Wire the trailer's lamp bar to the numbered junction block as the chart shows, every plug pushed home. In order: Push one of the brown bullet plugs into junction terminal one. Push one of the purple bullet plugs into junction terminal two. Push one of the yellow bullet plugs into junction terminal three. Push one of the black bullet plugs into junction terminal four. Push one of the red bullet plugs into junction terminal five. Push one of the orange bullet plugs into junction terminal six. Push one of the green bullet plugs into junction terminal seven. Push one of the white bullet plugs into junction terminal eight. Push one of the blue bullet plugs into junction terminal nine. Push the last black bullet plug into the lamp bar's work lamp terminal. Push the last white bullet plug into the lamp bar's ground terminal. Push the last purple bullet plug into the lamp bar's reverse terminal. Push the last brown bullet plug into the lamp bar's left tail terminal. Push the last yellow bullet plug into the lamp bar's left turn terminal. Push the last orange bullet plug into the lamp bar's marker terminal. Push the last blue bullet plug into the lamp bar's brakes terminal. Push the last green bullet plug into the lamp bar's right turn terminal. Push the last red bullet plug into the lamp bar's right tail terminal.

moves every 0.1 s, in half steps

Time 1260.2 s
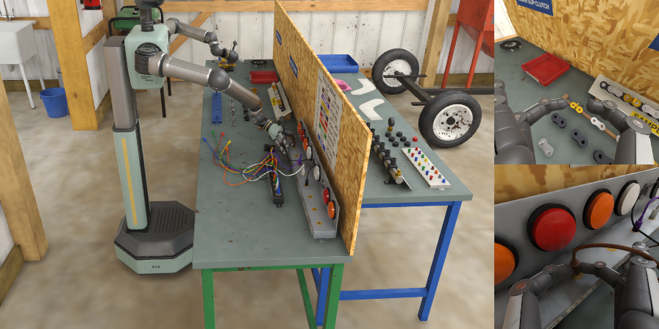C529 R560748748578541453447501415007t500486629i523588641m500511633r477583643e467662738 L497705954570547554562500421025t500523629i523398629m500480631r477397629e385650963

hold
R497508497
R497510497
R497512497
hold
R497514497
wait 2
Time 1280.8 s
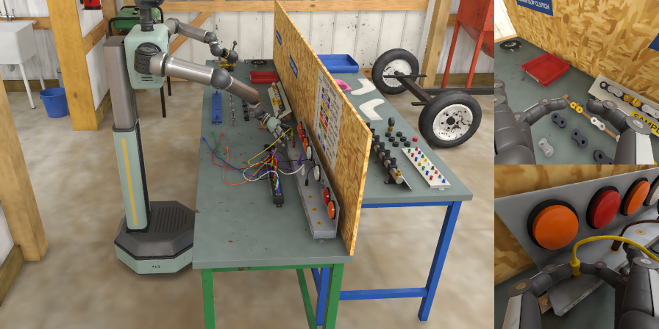C529 R559749770579544458453500412007t500486629i523577646m500511631r477577645e469665751 L497705954570547554562500421025t500523629i523398629m500480631r477397629e385650963

R495518495
R495520495
R495522495
hold
R495520495
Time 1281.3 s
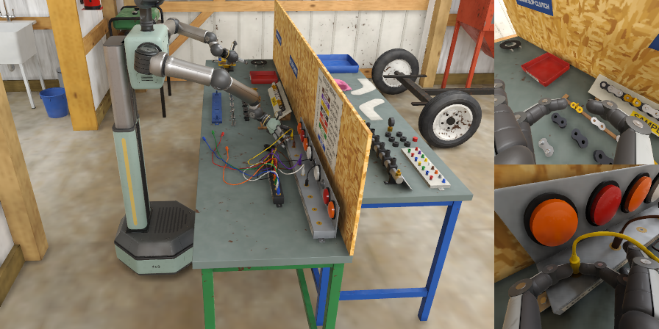C529 R558750770579544458453500412007t500485629i523577646m500510631r477577645e469665751 L497705954570547554562500421025t500523629i523398629m500480631r477397629e386650963

hold
hold
R497508497i500501499m500465467r500501500
R497504497t500518487i500507496m500472477r500507497
R497502497t500504496i500516491m500492492r500515491
R497500497t500494499i500517490m500508499r500523485
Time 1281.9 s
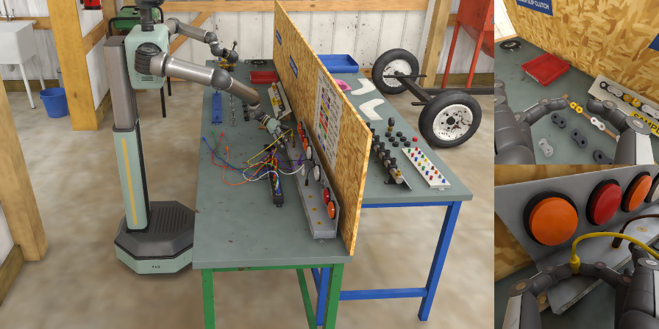C529 R558751770579544458453499412008t500485629i523587640m500510631r477587641e469665751 L497705954570547554562500421025t500523629i523398629m500480631r477397629e385650963

Rt500492500i500514491m500511499r500517488
Rt500491501i500511492m500513501r500512491
Rt500495501i500508494m500507501
R498496499t500498500i500506495m500502500
Rm500499500r500502498
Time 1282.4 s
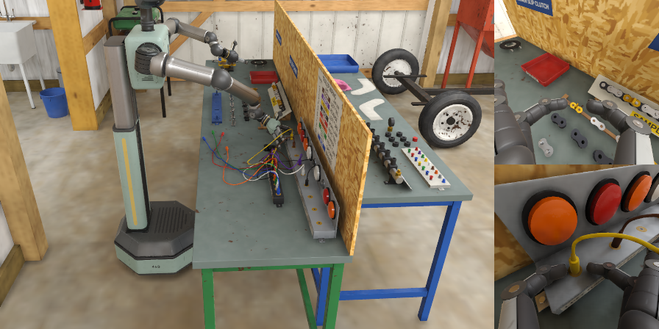C529 R558751770579544458453499412026t500477629i523602630m500521630r477602629e469665751 L497704954570547554562500421025t500523629i523398629m500480631r477397629e385649963

hold
hold
R499488496502500501500
R501476496
R503470495503500503500
R501474496503500503500
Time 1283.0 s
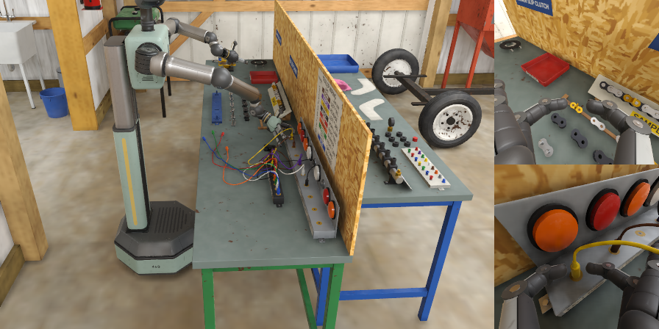C529 R559747770579546459453500411025t500477629i523603629m500520630r477603629e469662749 L497705954570547554562500421025t500523629i523398629m500480631r477397629e385649963

R501482496
hold
R498498499
hold
Rt500502500m500499500
Rt500505500m500495500
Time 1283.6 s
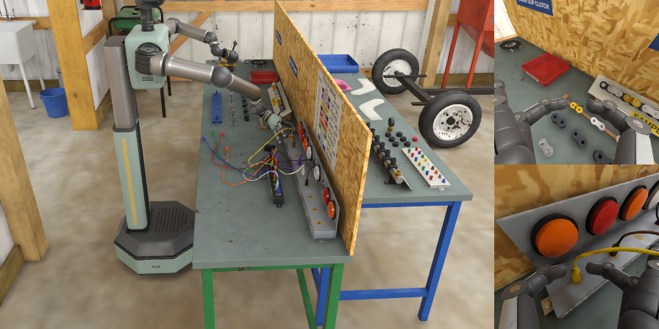C529 R559745769578547459453500411024t500478629i523603629m500520630r477603629e469661748 L497705954570547554562500421025t500523629i523398629m500480631r477397629e385649963

hold
Rt500504500m500495500
Rt500503500m500495500
Rt500503500m500495500
Rt500503500
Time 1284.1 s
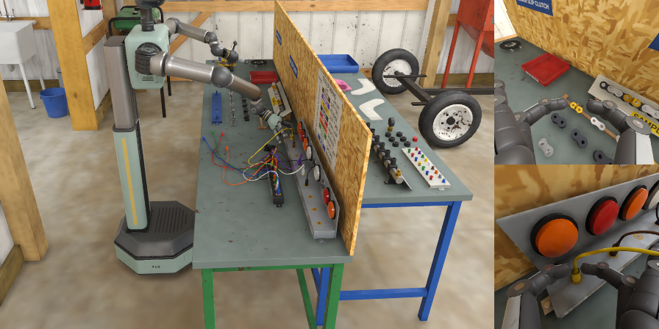C529 R559745769578547459453500411011t500483629i523603629m500512630r477603629e469661748 L497705954570547554562500421025t500523629i523398629m500480631r477397629e385649963

Rt500504500
Rt500500499
Rt500503498i500498502m500494497r500497502
Rt500507495i500494505m500487493r500494505
Rt500510495i500494505m500485491r500494505
Rt500502501i500502498m500503502r500503498
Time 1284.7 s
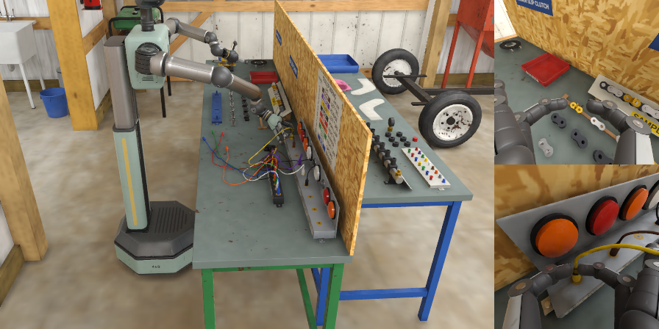C529 R559745770578547459453500411004t500486628i523598633m500508629r477598633e469661748 L497705954570547554562500421025t500523629i523398629m500480631r477397629e385649963

Rm500504503
Rt500502500m500505502
Rt500502500m500504502
Rm500501500
R497500497
